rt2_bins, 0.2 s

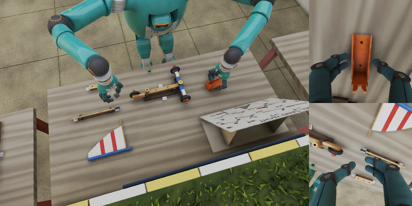R 539 -354 957, 0 0 -100, 43 -90 0, 21, tips 0 -20 146, 12 18 147, -12 18 147. L 545 199 831, 0 0 -100, 98 18 0, 59, tips 0 39 146, 12 -37 147, -12 -37 147. Base. Camera 940 -260 1715, -38 10 -92, 26 97 0

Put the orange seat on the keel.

0 128 128 128 128 128 128 212 128 128 128 128 128 128 128 128 128 127 128 122 128 128 128 134 128 128 128 128 128 128 128 128 128 128 128 128
